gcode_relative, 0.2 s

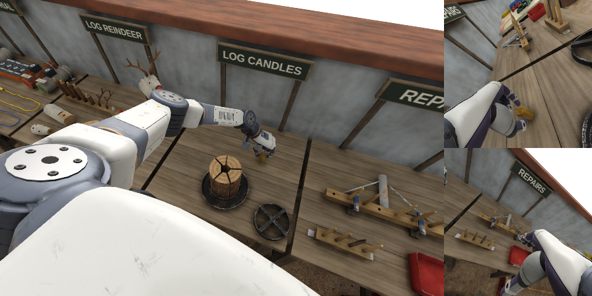R 356 -353 1130, 0 0 -100, 100 0 0, 96, tips 15 -12 123, 21 106 124, 4 106 125, -13 107 122, -28 104 102. L 610 171 858, 0 0 -100, -45 89 0, 17, tips 15 -24 124, 15 -70 125, 6 -43 74, -10 -40 66, -21 -39 59. Base. Head 35 55. Camera 109 41 1601, 47 33 -82, 57 -82 0

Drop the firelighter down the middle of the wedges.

T2 G91 G1 X-0.2 Y0.1 Z-2.2 A0.0 B0.0 C0.0 S13.1
T2 M100 (thumb) -0.1 -1.6 -0.4
T2 M100 (index) 0.1 2.1 -0.4
